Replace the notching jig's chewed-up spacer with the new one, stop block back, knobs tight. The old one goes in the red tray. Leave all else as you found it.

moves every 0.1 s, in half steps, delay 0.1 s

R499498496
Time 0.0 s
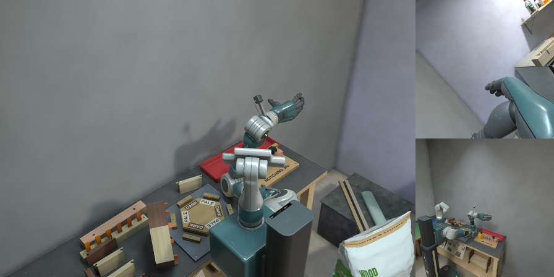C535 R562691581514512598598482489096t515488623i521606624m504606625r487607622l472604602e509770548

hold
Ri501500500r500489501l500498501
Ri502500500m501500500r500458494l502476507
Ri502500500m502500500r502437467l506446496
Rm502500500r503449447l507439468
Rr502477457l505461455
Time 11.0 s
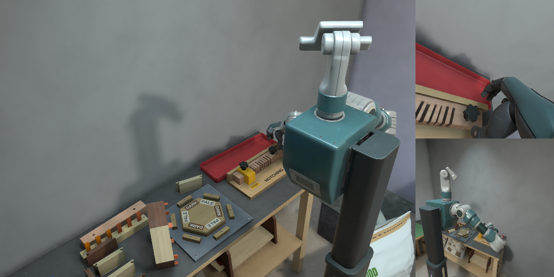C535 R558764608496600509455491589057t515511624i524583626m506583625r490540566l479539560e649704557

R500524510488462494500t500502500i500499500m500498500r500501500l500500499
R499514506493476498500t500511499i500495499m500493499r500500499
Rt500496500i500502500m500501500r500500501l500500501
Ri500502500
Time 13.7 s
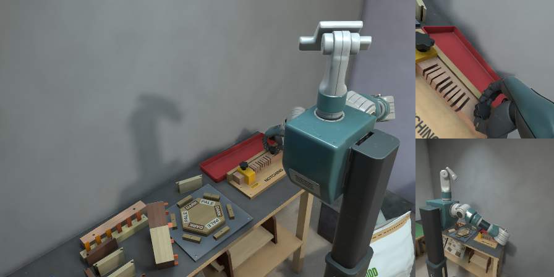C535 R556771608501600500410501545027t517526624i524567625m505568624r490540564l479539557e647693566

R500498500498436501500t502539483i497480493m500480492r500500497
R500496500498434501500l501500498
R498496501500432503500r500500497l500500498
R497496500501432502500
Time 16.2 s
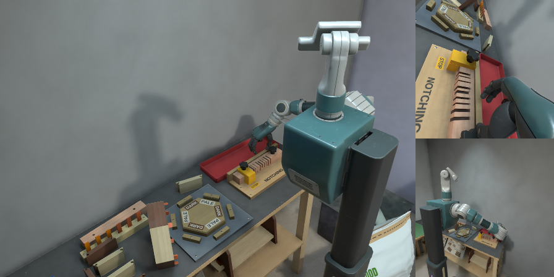C535 R544770603499600501402499482041t512522623i524579625m506579626r490539564l478539558e636699570

R543504500499520498500t506493502l500500502
R540504517499520498500t503489502
R530504533500520500500t498487501l500500501
R515502544500522500500t495488500
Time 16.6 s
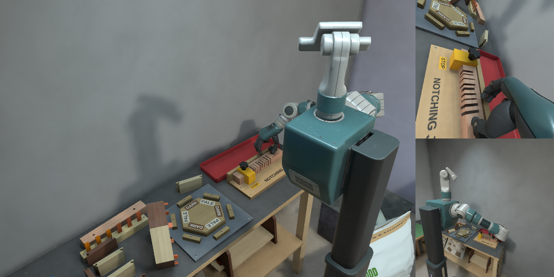C535 R552770605499600501400499495046t524517625i524579625m506579626r490540566l478539559e642696569

R499500546500522500500t492491500
R481498542500522500500t491497499
R469496528502522499500t491502499e476506511
R461496512502522499500t493505499
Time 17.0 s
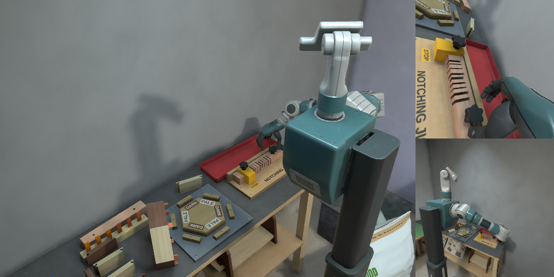C535 R551770614499600500400499509058t516506624i524579625m506579626r490540566l478539560e638697570

R462496496500522500500t497506500
R470498483501522502500t500506500
R480498470501524502500t503507501
R493500460500524500500t506506501
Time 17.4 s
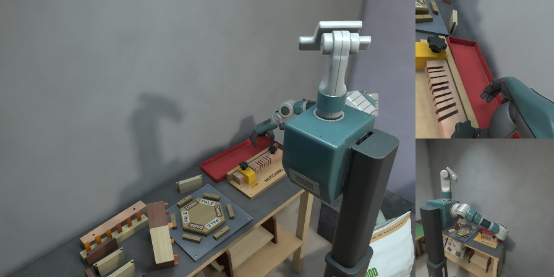C535 R544770614499600501403499524052t507512624i524579625m506579626r490540566l478539560e637698571

R510500460499524498500t509503501
R526502465499524498500t510498501
R540502480500526500500t508493501
R546504495500526500500t504490501
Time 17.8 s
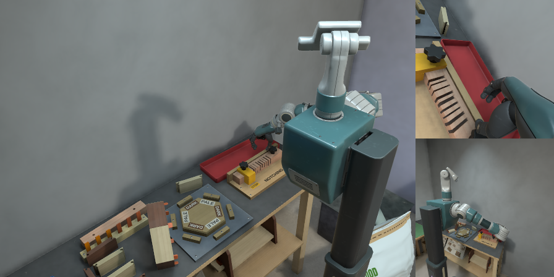C535 R546770607499600501409499542040t519524624i524579625m506579626r490540566l478539560e642696568

R546502515500526500500t500488501
R539502528499524498500t495489500
R527502542500524497500t492491500
R509500546502524499500t491497500
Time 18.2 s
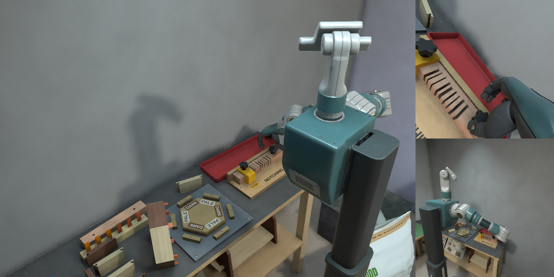C535 R553770611499600500417499556054t523510625i524579625m506579626r490540566l478539560e645695567

R491498542502524499500t490503500
R478498531502524499500t492507500
R468498517502526499500t496510500
R464496502500526500500t500511500
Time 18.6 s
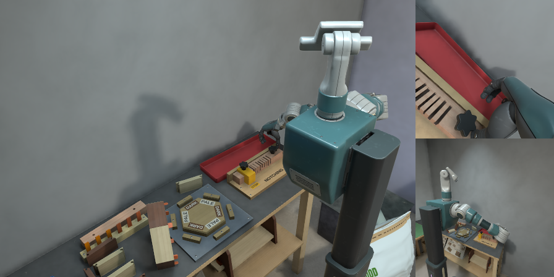C535 R551770619500600501429499571056t508508624i524579625m506579626r490540566l478539560e640700567

R468498484500524500500t504510500
R477498470500524500500t507507500
R493500460500524500500t508502500
R510500460500524500500t508498501
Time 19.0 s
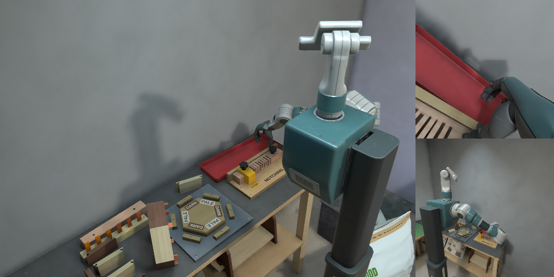C535 R546769617499600500440499580042t510522623i524579625m506579626r490540566l478539560e637706565

R528502464502524499500t506494501
R541504474502524499500t503491501
R547504490499522498500t500489501
R549502506499522498500t496489501e525482496
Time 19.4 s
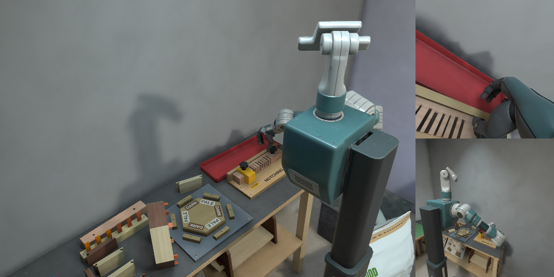C535 R551769611499600500456499590045t524519624i524579625m506579626r490540566l478539560e641706562

R545502524500522497500t492491501
R535500536502520499500t491496500
R516500541502520499500t490503500
R499500538502520499500t492508500
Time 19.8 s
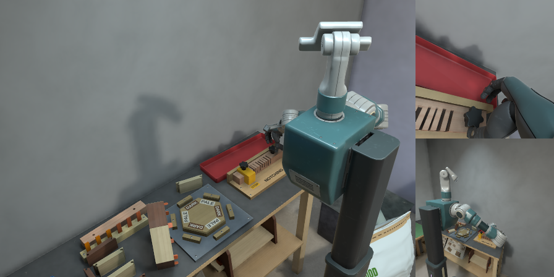C535 R559770617499600500469499595060t515504624i524579625m506579626r490540566l478539560e642705562

R480498530500518500500t496511500
R470496517500518500500t500512500
R466496501502518499500t505511500
R466498485502518499500t508508500
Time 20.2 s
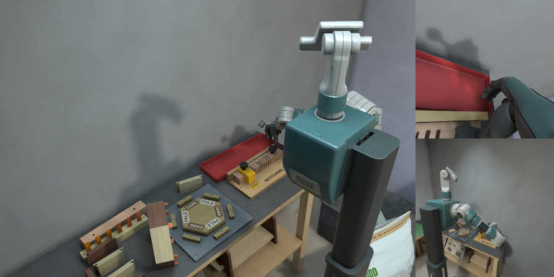C535 R555770622499600500480500598049t506515624i524579625m506579626r490540566l478539560e635711563

R474500469500516500500t509502500
R487500460500516500500t508497501
R505502456500514500500t506494501
R520502460499514498500t503491501
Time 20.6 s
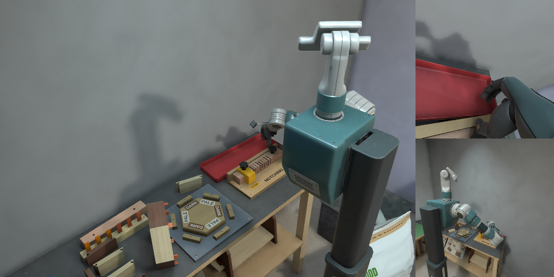C535 R550769616499600501492499600040t518524623i524579625m506579626r490540566l478539560e632715561

R536502468499512498500t500490501
R543502480499510498500t496489501
R541502494t493491501e529480498
R534502499t491496500e526480501
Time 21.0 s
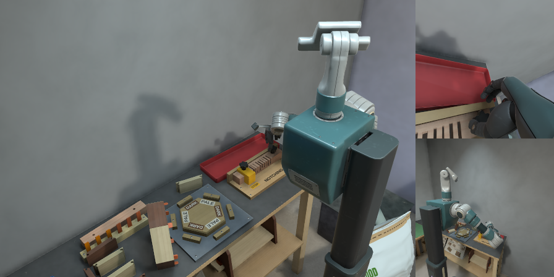C535 R557770612499600500499500600054t522510625i524579625m506579626r490540566l478539560e637713559

R527500492502502499500t491500500e524484499
R514500482t492504500e516494495
R489500478t496505500
R470500480t501504500
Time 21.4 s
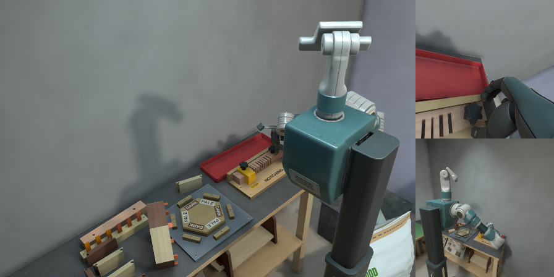C535 R559770610499600501500499600052t512511625i524579625m506579626r490540566l478539560e639712559

R475500486t503503500
hold
R502500499
hold
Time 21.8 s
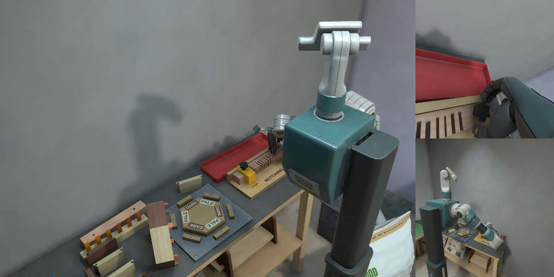C535 R556770608500600501500499600050t515514625i524579625m506579626r490540566l478539560e636714558

R502500499500504500500t500504500i500497501m500496500
R502500499500520500500t500505500i500495501m500495500
R502500499500530500500t500505500i500495500m500494500
Rt500505500i500494500m500494500
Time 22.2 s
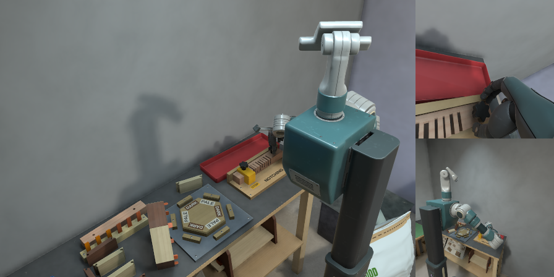C535 R557770609499600500511500599041t515518625i524574626m506574626r490540566l478539560e634717558

R499498498500506500500t500505500i500494500m500494500
Rt500505500i500494500m500494500
Rt500500499i500494500m500494500
Ri500494500m500499500
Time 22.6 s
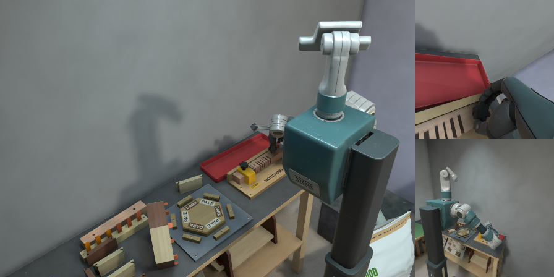C535 R556770609499600500514500599033t515520625i524568626m506568626r490540566l478539560e633717558

R500500497500494500500t501513497i499494498m500494497l500500499
R499500496500472500500t503531491i498488495m499487494r500500498l501500498
R499498496500444500500t505544483i497481493m499481491r500500497l501500497
R500498497500418500500t505544481i498479492m499480491r500500497
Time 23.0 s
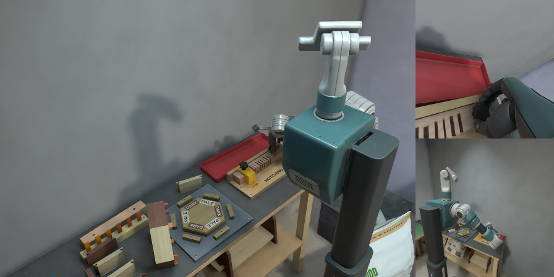C535 R556770609500600500494500600029t516523624i523567625m506567625r490540564l479539558e638713558

R500496497501404502500t504542482r500500497l501500498e565410526
R500496497500398503500r500500497l500500498
R500496497498400501500l500500498
R500494497500416500500r500500497l500500498
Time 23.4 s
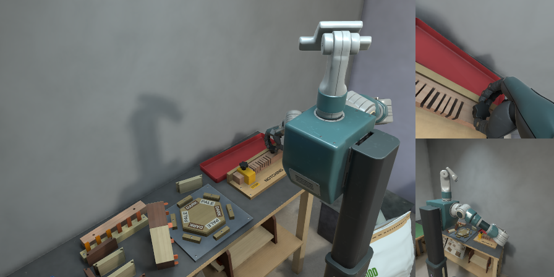C535 R556770609500600500426500568029t516524624i524567625m506567625r490540560l479540555e647696564

R503494498501432502500
R503494498500440503500t503541482r500501497l500501498
R502492499500442500500
R502492499500442500500
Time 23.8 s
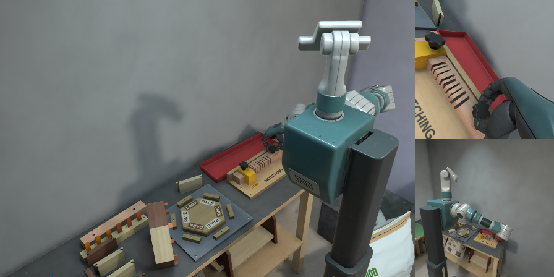C535 R556770609500600500407500536029t516524624i525568625m506568625r490540557l479540553e647689568

R502492499501452502500i496477492r499501499l500501499
R502490499501472502500
hold
Rt502540482r500502499l500501499
